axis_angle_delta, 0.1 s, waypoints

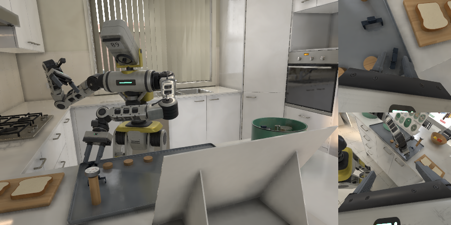R 260 -256 308, 33 76 -56, 91 -11 40, 110. L 530 14 41, 65 -1 -76, -1 -100 0, 44. Base. Camera 1267 540 430, -94 -24 -23, -24 97 -4

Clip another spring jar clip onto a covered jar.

right position: 0.0 0.0 0.0
left position: -0.1 0.1 0.1; gripper: 0.4
base: 0.0 0.0 0.0
